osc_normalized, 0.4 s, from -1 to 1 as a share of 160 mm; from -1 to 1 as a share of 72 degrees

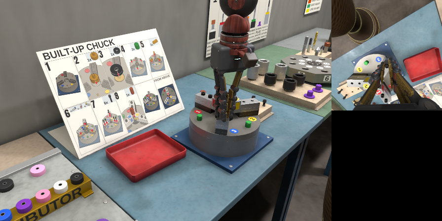R 389 293 152, 0 0 -100, 24 97 0, 11. Camera -93 780 507, 75 -47 -47, -53 -85 1

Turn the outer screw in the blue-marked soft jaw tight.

[0.005, 0.006, 0.004, 0.000, -0.001, -0.120, 1.00]
